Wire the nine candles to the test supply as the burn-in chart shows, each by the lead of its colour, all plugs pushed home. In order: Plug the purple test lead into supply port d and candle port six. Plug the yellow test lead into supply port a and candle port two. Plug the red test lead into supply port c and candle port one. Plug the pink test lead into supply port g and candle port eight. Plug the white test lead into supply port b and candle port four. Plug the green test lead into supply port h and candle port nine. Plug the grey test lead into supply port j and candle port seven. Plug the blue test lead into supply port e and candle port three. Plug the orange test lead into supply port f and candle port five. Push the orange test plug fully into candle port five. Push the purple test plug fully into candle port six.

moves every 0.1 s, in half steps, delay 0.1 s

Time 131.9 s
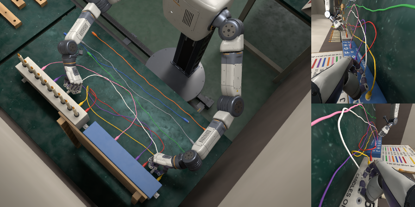C569 R421858399454569444578500437002t518535606i519557608m507545562r490543556l478541551e455825513 L525858302453571447571494429002t518466607i518444609m506454562r489457556l478458550e612819372

R494500497 L495500494
R495500494 L495500494
R495500494t500508496
Rt500510495i502491495 Lt501490495i502509495
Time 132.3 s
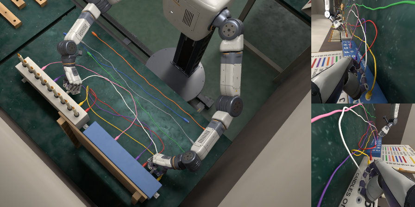C569 R420858398454569444578500437002t519535606i519557608m507545562r490543556l478541551e455825512 L525858302453571447571494429002t518466607i518444608m506454562r489457556l478458550e611819372

Rt500511494i502490494 Lt501489494i502511494
Rt500513493i502489493 Lt501487493i502512493
Rt500514492i501487492 Lt501486492i503513492
Rt501516491i501486491 Lt501484491i503515490
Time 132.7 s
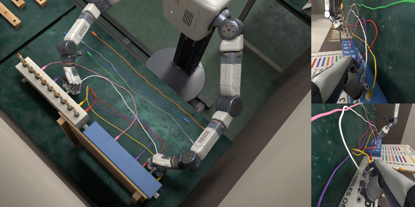C569 R420858398454569444577500437001t519535606i521557608m507545562r490543556l478541551e455825512 L525857302453570447571494430002t519466607i520444609m506454562r489457556l478458550e611819372

hold
hold
Rt502515492
hold
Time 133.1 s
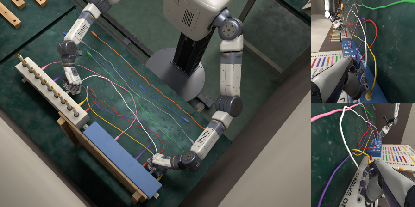C569 R420858398454569444577500437001t518535606i520557608m507545562r490543556l478541551e455825512 L525858302453570447571494429002t518466607i518444608m506454562r489457556l478458550e611819372

Rt502517490i502485490 Lt502482489i504516489
Ri502484490 L499500496i504517489
hold
R495500494499498501500 L496500493500502500500
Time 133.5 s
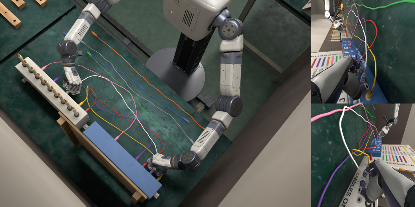C569 R420858398454569444578500437001t518535606i519557608m507545562r490543556l478541551e455825512 L525858302453571447571494429002t519466607i518444608m506454562r489457556l478458550e611819372

R492500491499496501500 L493502490500504500500
R489500488500494500500 L490502487499506501500
R486500485500494500500 L488502484499506501500
R485500484 L486502483
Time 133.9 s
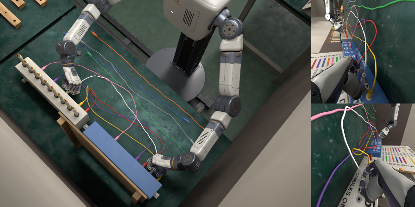C569 R420858398456569442579500439001t519535606i519557608m507545562r490543556l478541551e455825511 L524857301451570448568494427002t520466607i518444608m506454562r489457556l478458550e609818372

R482502481499498501500 L485502481500502500500
R481504480 L482504478
R479504478 L481504477t498482490i504517489
R482502481 L482506481
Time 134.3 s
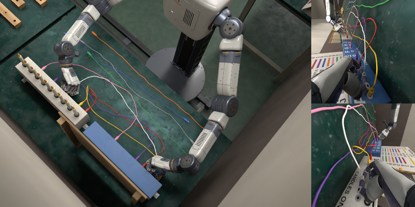C569 R418858396457568441581500441001t520535606i519557608m507545562r490543556l478541551e455824508 L522857299450570449567494426002t522466606i518444608m506454562r489457556l478458550e605817371

hold
hold
R495502494500500500500t499513493i501488493 L496502493t499487494i503513493
R500500500t500504498i500496498 L500500500t500496498i501504498
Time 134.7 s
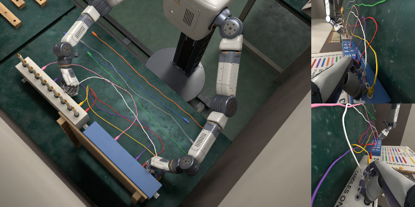C569 R418857395457568441580500441001t520535606i519557608m507545562r490543556l478541551e455824506 L522857299450570449567494426002t522466606i518444608m506454562r489457556l478458550e603816370

R501496501t500499500i500501500 L501496501t500501500i500499500
R503488503t501497501i501502500 L503490503t500503501i499497500
R507476510 L507476507i500497500
R514466517500502500500t500499500 L515466516t500500499i500500499
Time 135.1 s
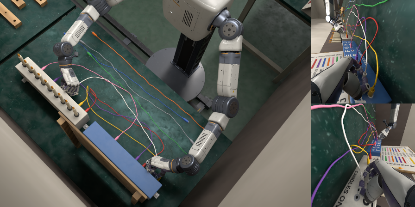C569 R418855396457568441580500441005t520533607i519559608m507545562r490543556l478541551e454824509 L523855300450570449567494426006t522468607i518441608m506454562r489457556l478458550e607817371

R523470528500510500500t499498500i499505500m500499504r500498503l500500502 L526470525500492500500t498502499i499495499m500501505r500501502l500501501
R533476535500520500500t498498500m500498507r500497504l500499503 L533478532500482500500t497502500i499495500m500502507r500502506l501502505
R537488545500530500500t498498500m500499508r500498507l501498506 L540488531500472503500m500501508r500501504l500502504
R534494550500536500500i499501500m500500506 L546492528500466503500t498501500m500501507r500502506l501501506
